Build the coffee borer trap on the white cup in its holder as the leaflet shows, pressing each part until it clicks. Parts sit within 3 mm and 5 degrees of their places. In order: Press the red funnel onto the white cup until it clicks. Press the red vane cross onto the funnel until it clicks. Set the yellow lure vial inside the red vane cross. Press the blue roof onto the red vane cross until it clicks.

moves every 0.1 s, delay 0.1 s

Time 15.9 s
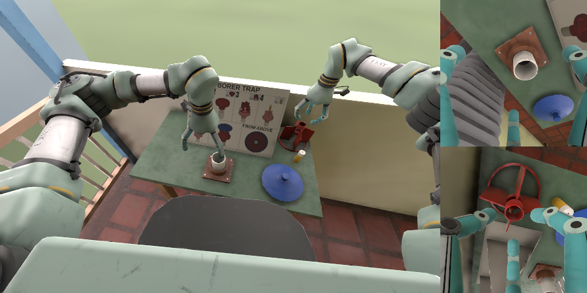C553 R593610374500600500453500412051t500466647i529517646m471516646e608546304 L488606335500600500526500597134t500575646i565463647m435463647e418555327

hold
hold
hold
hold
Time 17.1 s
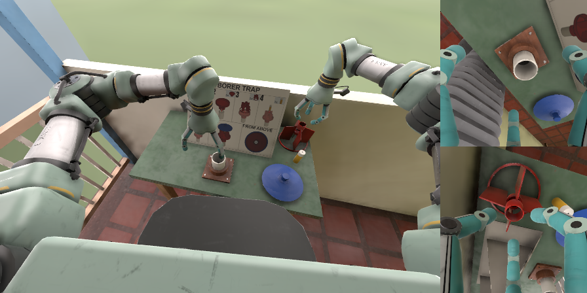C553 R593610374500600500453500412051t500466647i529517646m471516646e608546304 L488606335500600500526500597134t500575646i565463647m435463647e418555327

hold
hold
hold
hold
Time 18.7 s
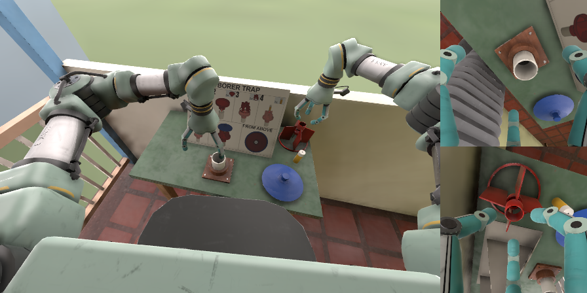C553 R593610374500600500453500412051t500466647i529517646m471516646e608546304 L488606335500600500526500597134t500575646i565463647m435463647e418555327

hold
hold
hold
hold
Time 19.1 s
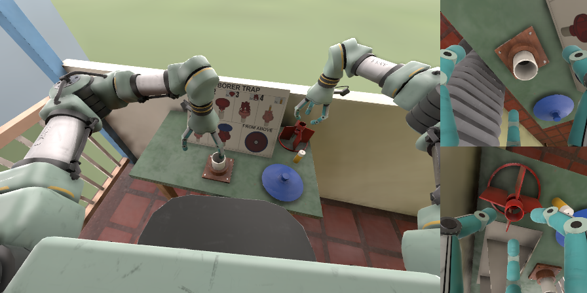C553 R593610374500600500453500412051t500466647i529517646m471516646e608546304 L488606335500600500526500597134t500575646i565463647m435463647e418555327

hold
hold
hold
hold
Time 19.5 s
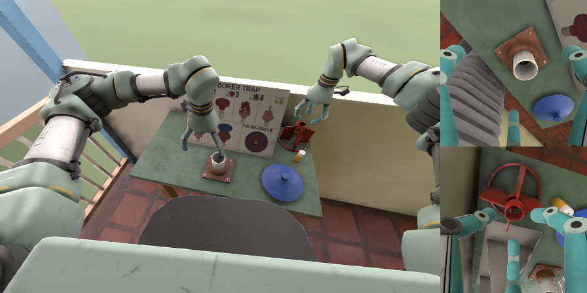C553 R593610374500600500453500412051t500466647i529517646m471516646e608546304 L488606335500600500526500597134t500575646i565463647m435463647e418555327

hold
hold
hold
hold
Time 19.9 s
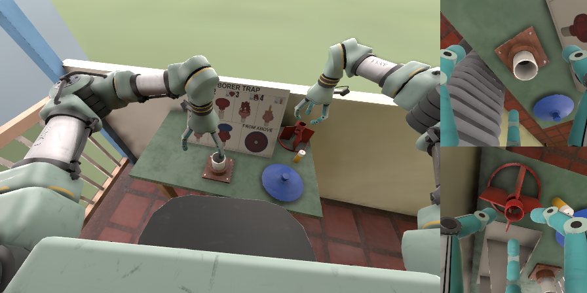C553 R593610374500600500453500412051t500466647i529517646m471516646e608546304 L488606335500600500526500597134t500575646i565463647m435463647e418555327

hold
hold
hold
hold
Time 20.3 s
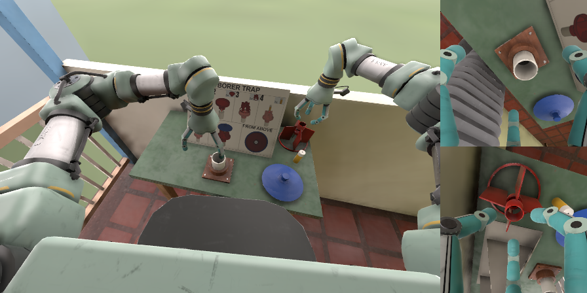C553 R593610374500600500453500412051t500466647i529517646m471516646e608546304 L488606335500600500526500597134t500575646i565463647m435463647e418555327

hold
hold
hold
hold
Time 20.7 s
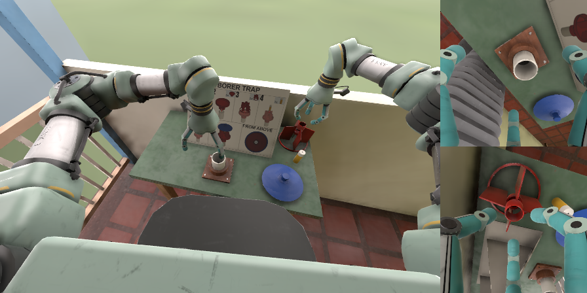C553 R593610374500600500453500412051t500466647i529517646m471516646e608546304 L488606335500600500526500597134t500575646i565463647m435463647e418555327

hold
L490499497501500501500
L479499494502499502500
L463500490503498503500
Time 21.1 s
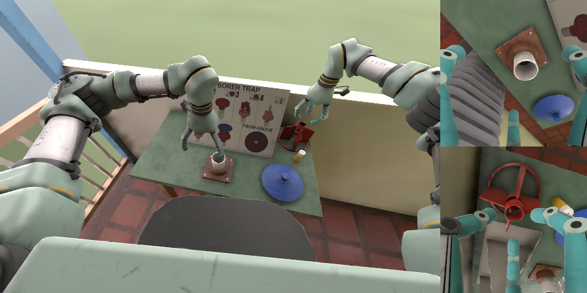C553 R593610374500600500453500412051t500466647i529517646m471516646e608546304 L487606335500600500526500597134t500575646i565463647m435463647e418555327

L450501487504498504500
L438501484504498505500
L430502482505497506500
L426502481505497507500
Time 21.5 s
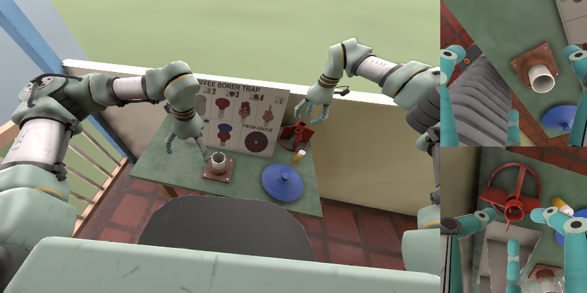C553 R593610374500600500453500412051t500466647i529517646m471516646e608546304 L472606332496600504524497597134t500575646i565463647m435463647e407554323

L424502480506497507500
L424502480506497508500
L424501480506497507500
L425501480505497508500
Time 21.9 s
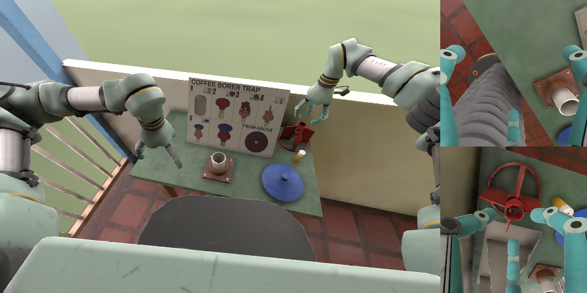C553 R593610374500600500453500412051t500466647i529517646m471516646e608546304 L449607326488599510521492597134t500575646i565463647m435463647e389552312

L425502480505497507500
L425502480505497507500
L424502481506497507500
L425502481506497507500
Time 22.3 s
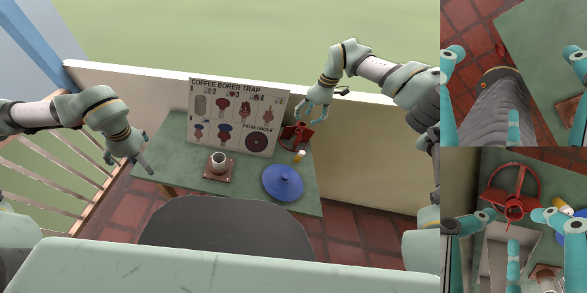C553 R593610374500600500453500412051t500466647i529517646m471516646e608546305 L426608321481597515519488598134t500575646i565463647m435463647e372550294

L425502480506497508500
L425502480505497508500
L425502480506497508500
L425502480506497508500
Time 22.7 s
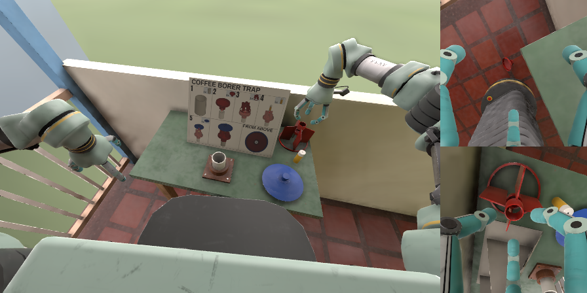C553 R593610374500600500453500412051t500466647i529517646m471516646e608546305 L403609316473594520517484597134t500575646i565463647m435463647e360551271

L425502480506496507500
L425502480506496507500
L425501481506497507500e500504428
L427502481506497508500e503504435
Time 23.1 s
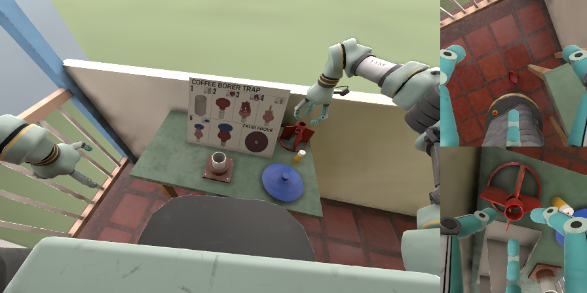C553 R593610374500600500453500412051t500466647i529517646m471516646e608546305 L380610311466591525514479597134t500575646i565463647m435463647e355553245

L430502482505497507500e506506445
L438502484e506506454
L446502487502499503500
L458503490
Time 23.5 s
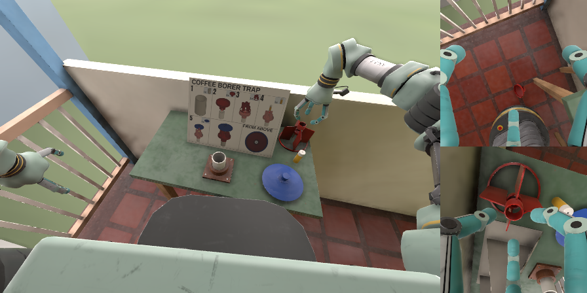C553 R593610374500600500453500412051t500466647i529517646m471516646e608546305 L357611306460587528513475596134t500575646i565463647m435463647e357555223

L469504493
L481502496
hold
hold
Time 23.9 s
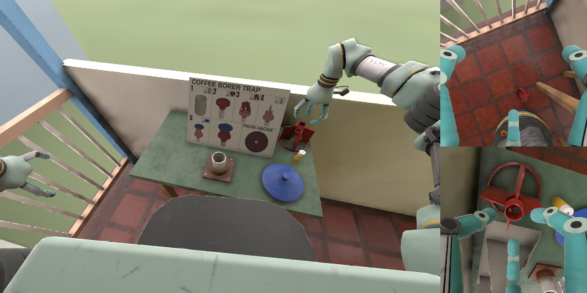C553 R593610374500600500453500412051t500466647i529517646m471516646e608546305 L349612305459587528514475596134t500575646i565463647m435463647e357555219

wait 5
L502498499
hold
hold
hold
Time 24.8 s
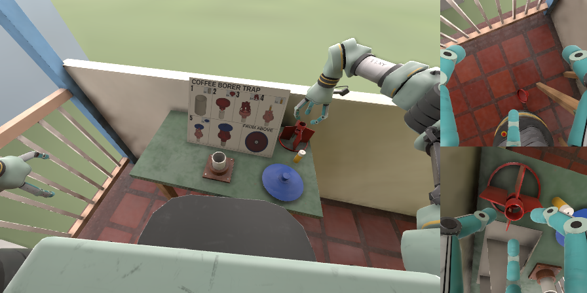C553 R593610374500600500453500412051t500466647i529517646m471516646e608546305 L348612304459587528514475596134t500575646i565463647m435463647e357555219

hold
R504492494 L501500508501500499500t500508500i507496499m493496500
R508487489 L501501518502501499500t500515495i514492494m486492494
R519484476 L502503534503502497500t500518492i516491492m485491492
R529486464 L503505546503503497500
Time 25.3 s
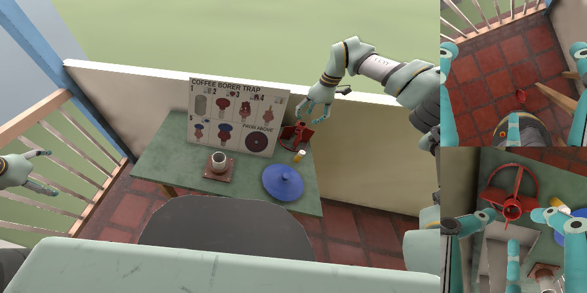C553 R594608373500600500453500412051t500466647i529517646m471516646e609545305 L349613307460587529514474596142t500586644i574458644m426457644e357555221

R539490452 L503510557504504496500m494497496
R545493444 L503517562505504495500
R548496439 L503528561506505494500
R549497438 L502540556506505494500
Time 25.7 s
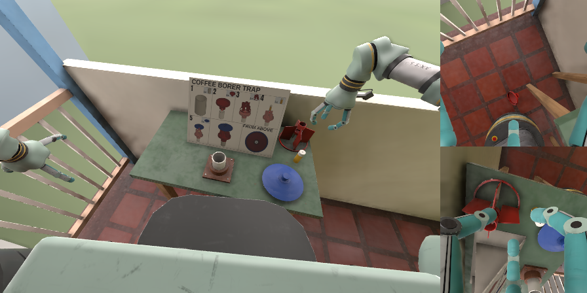C553 R605605359500600500453500412051t500466647i529517646m471516646e621543293 L349617324465587534516470594142t500595638i582453639m418453639e355555234

R549498437 L501553544506505494500
R549498437 L500562532506504495500
R549498437 L499569518506504494500
R548499437 L499572507506505494500
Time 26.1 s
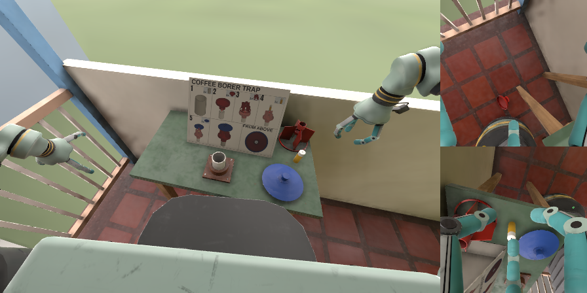C553 R621604338500600500453500412051t500466647i529517646m471516646e637544269 L350635340473587541518463591142t500595638i582453639m418453639e355555252

R547499439 L499574497506505494500
R545499442 L499574490506505494500
R540499449 L501574484506505494500
R534499456 L504571480505505494500
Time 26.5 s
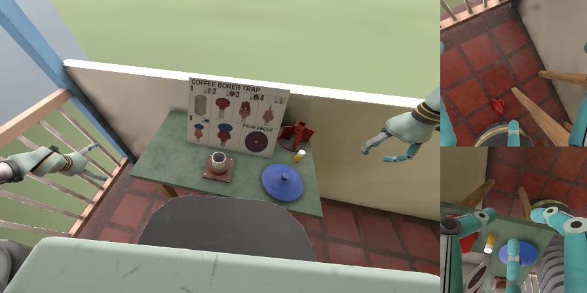C553 R634604323500600500453500412051t500466647i529517646m471516646e642545255 L349655340479586547520457588142t500595638i582453639m418453639e356557258

R523499469 L506557481504504495500
R514499480 L507541483502503496500
R508499489 L506527487502502497500
R505499493 L504520489
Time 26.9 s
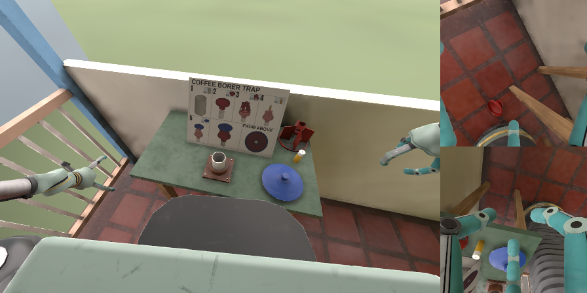C553 R641604313500600500453500412051t500466647i529517646m471516646e645548243 L351672335485585551522453585142t500595638i582453639m418453639e358564264

R504499494 L503517490502501498500
R504499494 L502517489
R504499494 L503516489502501498500
R504499494 L503517488
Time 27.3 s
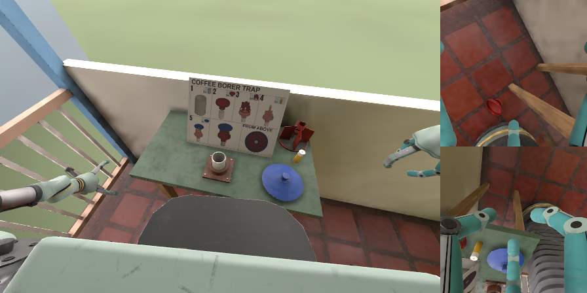C553 R642604312500600500453500412051t500466647i529517646m471516646e645548242 L352678332488584552522451584142t500595638i582453639m418453639e359571260

L505520485502501498500
L507525481502502497500
L508528478503502497500
L510532473503502497500
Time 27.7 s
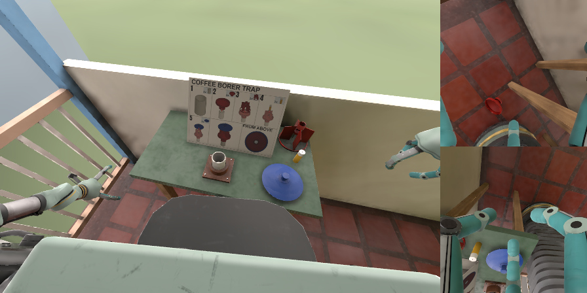C553 R643605311500600500453500412051t500466647i529517646m471516646e645549240 L354684328491584554522449583142t500595638i582453639m418453639e359578255

L515537466504503496500
L519542456505503495500
L524543449506504495500
L526542444506504495500
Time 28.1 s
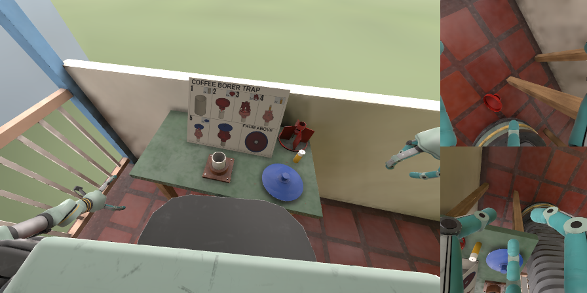C553 R643605311500600500453500412051t500466647i529517646m471516646e645549240 L359696319497582557522445580142t500595638i582453639m418453639e363590244

L529539442506504495500
L532537442506504495500e527532457
L536536443506504494500e526527465
L540535446506504494500e524524473
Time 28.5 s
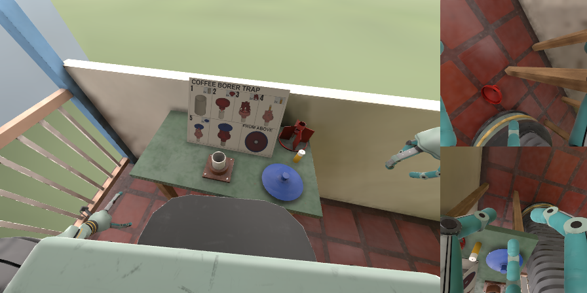C552 R643605311500600500453500412051t500466647i529517646m471516646e645549241 L368708302504579562523439576142t500595639i582453639m418453639e371602229

L544537446506504494500
L547534452506505495500
L552533457505505495500
L557530463505505494500
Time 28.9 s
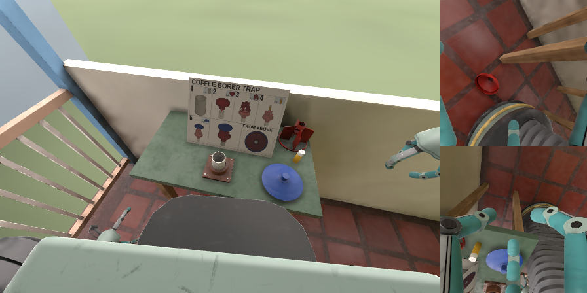C552 R643605311500600500453500412051t500466647i529517646m471516646e645549241 L381719287512574566522433571142t500595639i582453639m418453639e378610221

L559527471505504494500
L558523479505504495500
L553518487504504496500
L546514492503503496500
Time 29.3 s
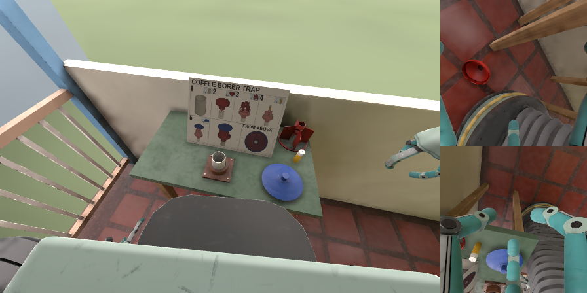C552 R643605311500600500453500412051t500466647i529517646m471516646e645549241 L398727278519570569522428566142t500595639i582453639m418453639e388618217

L537510495503502497500
L527507496502502497500
hold
L507502499
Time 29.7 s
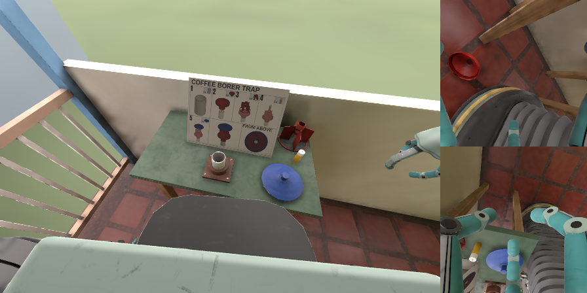C552 R643605311500600500453500412051t500466647i529517646m471516646e645549241 L410731276523567571521426564142t500595639i582453639m418453639e395624215

hold
hold
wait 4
L498500500
R498498500
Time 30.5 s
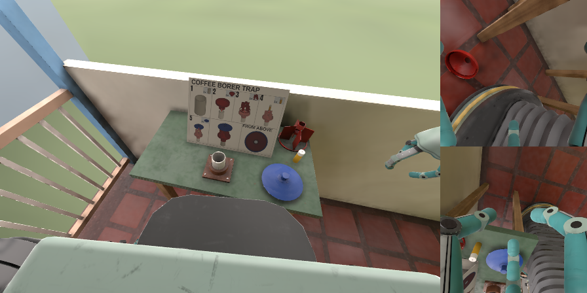C552 R643605311500600500453500412051t500466647i529517646m471516646e645549241 L411731276524567571521426564142t500595639i582453639m418453639e396624216

hold
hold
R499498499
hold
hold
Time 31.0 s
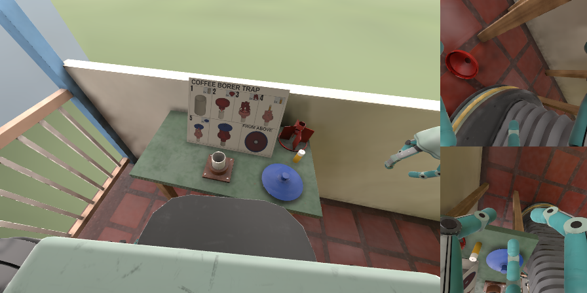C552 R643605311500600500453500412051t500466647i529517646m471516646e645549241 L411731276524567571521426564142t500595639i582453639m418453639e396624216

L499500499
R499501499 L499502499
R499504499e500505500 L499505499e500506501
R499509499e500510500 L500510499e500511500
R499514499e500516500 L500515500e499516499
R499519499e500521501 L500520500e499521499
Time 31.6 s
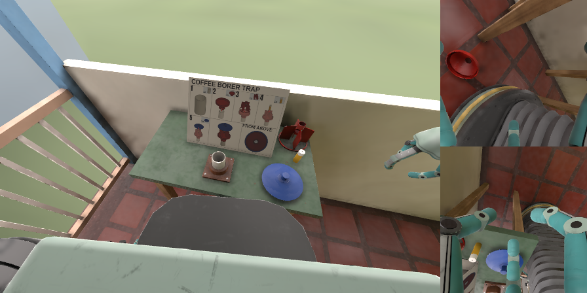C552 R643605311500600500453500412051t500466647i529517646m471516646e645549241 L411732276523567570521426564142t500595638i582453639m418453639e396625217

R499523499e500525501 L500524500e499525500
R499528499e500528501 L499529499e500529502
R499532499e500530501 L499533499e502532504
R499533499e500531500 L499534500e503534504
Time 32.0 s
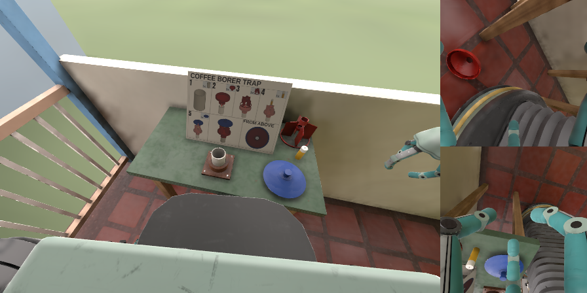C552 R643605311500600500453500412051t500466647i529517646m471516646e645548241 L411732276523567571521426564142t500595638i582453639m418453639e396625217

R499532499e500531500 L500533500e503533503
R499529499e500530500 L500530500e501531501
R499528499e500529501 L499529499e500529500
R499527499e500529501 L499528499e500529500
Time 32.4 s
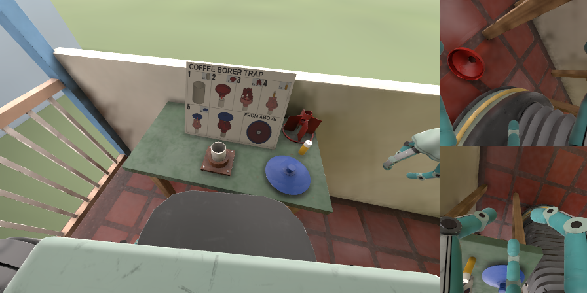C552 R643606311500600500453500412051t500466647i529517646m471516646e645549241 L411733276524567571521426564142t500595639i582453639m418453639e397626218

R499528499e500529501 L499529499e500529501
R499527499e500529501 L500528500e500529500
R500528499e500529501 L500529500e500530501
R499527500e500529501 L500528500e499529499
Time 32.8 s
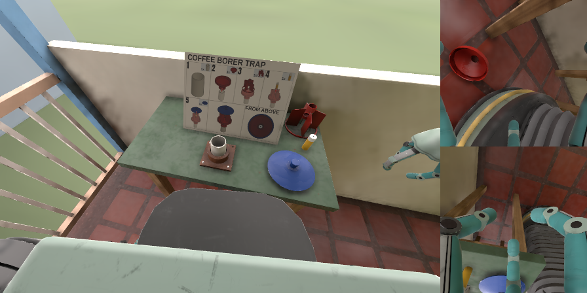C552 R643607311500600500453500412051t500466647i529517646m471516646e645549241 L411733276523567571521426564142t500595639i582453639m418453639e397626218

R499528499e500530501 L500529499e500530500
R499527499e500530501 L500529500e500529500
R499527499e500529500 L499528500e500529500
R500527499e500529500 L500528500e500529500
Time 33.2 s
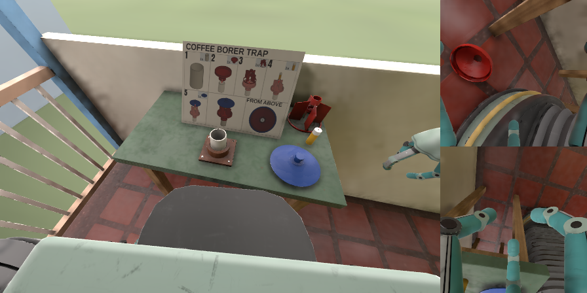C552 R643606311500600500453500412051t500466647i529517646m471516646e645549241 L411733276523567571521426564142t500595639i582453639m418453639e397626218

R500526500e500528501 L499527500e499528499
R499528500e500529501 L500529499e500530500
R499528499e500530501 L499529500e500530500
R499528499e500530500 L499529500e500530500
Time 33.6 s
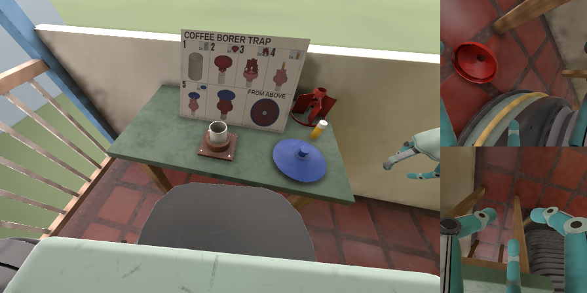C552 R643606311500600500453500412051t500466647i529517646m471516646e645550241 L411733276524567571521426564142t500595639i582453639m418453639e397627218

R499529499e500530500 L500530500e501531501
R499528499e500529500 L500529499e500530500
R499528499e500529500 L500529499e500529500
R499528499e500529500 L500529500e500530501
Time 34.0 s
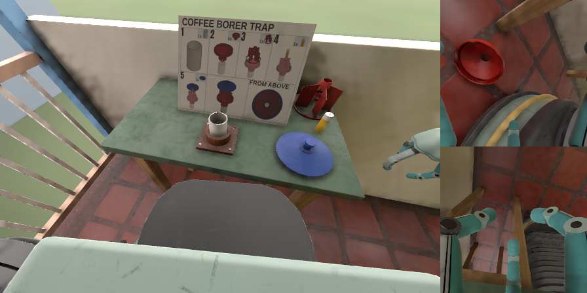C552 R643607311500600500453500412051t500466647i529517646m471516646e645549241 L411733276524567571521426564142t500595639i582453639m418453639e397626218

R500527499e500529501 L499528500e499529500
R500528499e500530501 L500529500e500530500
R500528500e500530501 L500529500e500530500
R499528500e500530501 L500529499e500530500
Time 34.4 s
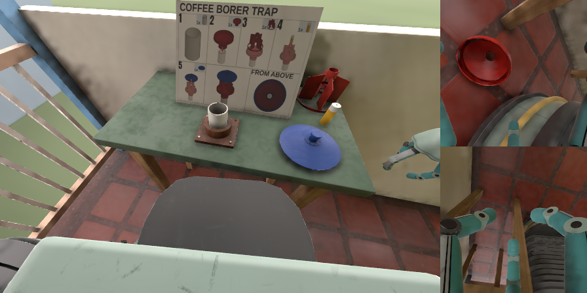C552 R643606311500600500453500412051t500466647i529517646m471516646e645549241 L411733276524567571521426564142t500595639i582453639m418453639e397626218

R499527500e500529501 L500528500e500529500
R499526499e500528500 L500527500e499528499
R499526499e500529500 L499527500e499528499
R499527499e500529500 L499529499e500529500
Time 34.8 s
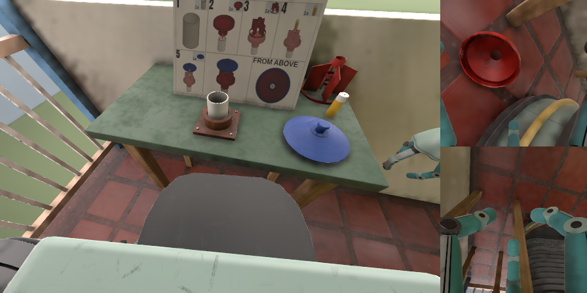C552 R643606311500600500453500412051t500466647i529517646m471516646e645549241 L411733276524567571521426564142t500595639i582453639m418453639e397626218

R499528499e500529500 L499529500e500529500
R500528499e500529500 L500529500e500529500
R500526500e500529500 L500527500e499528499
R500524499e500528501 L500525500e498526497
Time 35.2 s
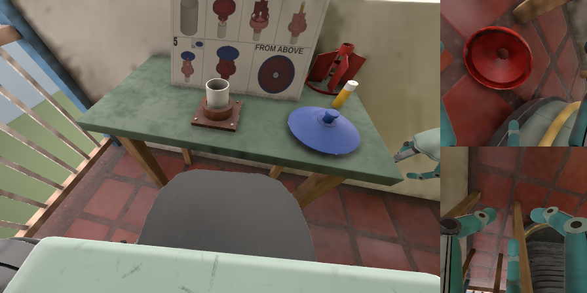C552 R643606311500600500453500412051t500466647i529517646m471516646e645549241 L411733276524567571521426564142t500595639i582453639m418453639e397626218

R499521499e500527501 L500522500e495523495
R499516500e500522501 L500517500e496519496
R499512500e500516501 L500513500e497514497
Le499508499
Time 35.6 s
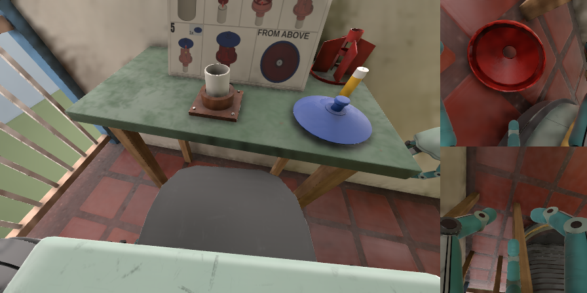C552 R643605311500600500453500412051t500466647i529517646m471516646e645548241 L411732276523567570521426564142t500595639i582453639m418453639e396625217

hold
hold
hold
L502506505
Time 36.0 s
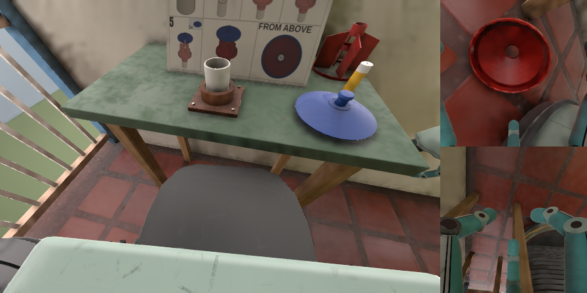C552 R643604311500600500453500412051t500466647i529517646m471516646e645548241 L411731276523567571521426564142t500595638i582453639m418453639e396624217

L504512510501500500500
L506520518
L507525523502500500500
L507526525
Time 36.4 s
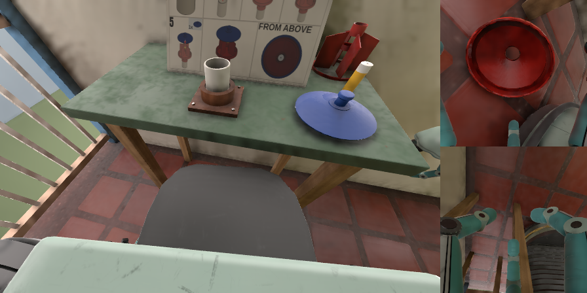C552 R643605311500600500453500412051t500466647i529517646m471516646e645548241 L412736280524566571521425563142t500595639i582453639m418453639e400629223

L508525524
L507520520
L505514516
L503508511
